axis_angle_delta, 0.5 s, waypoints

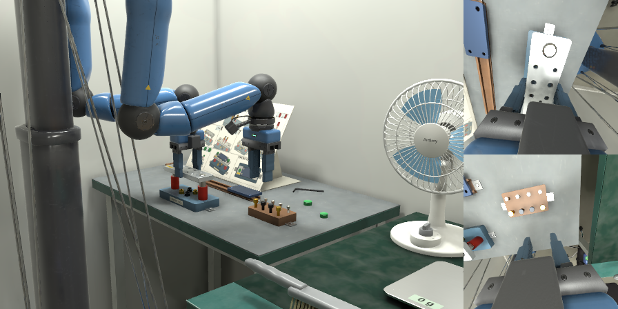R 323 -279 142, 0 0 -100, -1 -100 0, 39. L 304 22 95, -1 0 -100, -100 0 1, 56. Base. Camera -602 -1268 511, 62 75 -23, 77 -64 0

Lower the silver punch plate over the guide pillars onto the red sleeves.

right position: 0.0 0.0 0.0
left position: -0.1 -0.1 -1.2; gripper: 4.6
base: 0.0 0.0 0.0
